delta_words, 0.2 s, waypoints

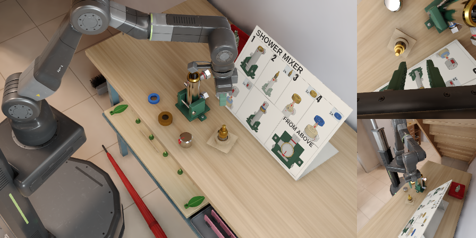R 132 1191 940, 6 100 1, -7 -1 100, 36. Camera 1368, 0 81 58, 100 0 0

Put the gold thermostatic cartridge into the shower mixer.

R right 8 down 31 near 42 tipnear 1 cw 4 tipleft 3
